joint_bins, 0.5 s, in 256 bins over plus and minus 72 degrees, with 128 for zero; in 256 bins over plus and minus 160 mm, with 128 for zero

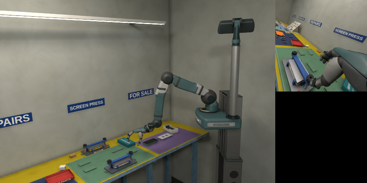R joints -2 57 115 -52 22, 637 44 160, 40 23 -89, 90 -27 33, 70, tips 15 4 124, 21 89 125, 4 89 125. Torso joints 873. Base. Camera 465 1654 871, 7 -98 -19, -100 -7 -4

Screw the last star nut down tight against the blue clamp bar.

127 125 142 101 101 186 128 128 128 128 128 128 128 128 128 128 128 128 128
